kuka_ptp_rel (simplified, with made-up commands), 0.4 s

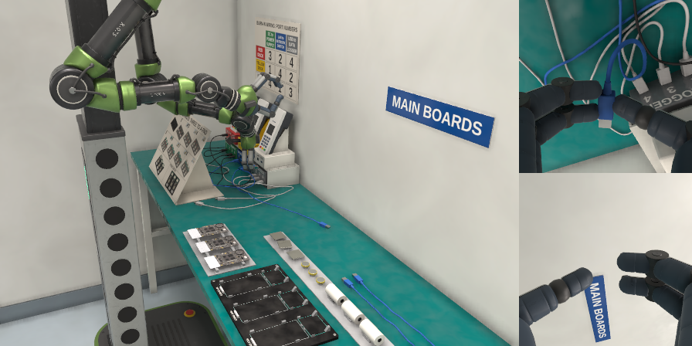R joints 1 -51 142 -2 -30 2, 388 -231 1263, 98 -4 20, -20 1 98, 21, tips 0 -20 129, 12 18 131, -12 19 131. L joints -35 -4 86 -40 -83 -81, 411 75 900, 5 -3 -100, 54 84 0, 9, tips 0 14 129, 12 -12 130, -12 -12 131. Torso joints 843. Base. Camera -221 -1462 1557, 37 85 -38, 92 -40 0

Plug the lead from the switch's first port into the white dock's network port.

R: PTP_REL {A1 0.17, A2 0.03, A3 -0.02, A4 0.30, A5 -0.02, A6 -0.33}
R: GRIP(20.9)
L: PTP_REL {A1 9.49, A2 3.14, A3 -4.45, A4 1.34, A5 -6.68, A6 11.41}
L: GRIP(0.0)
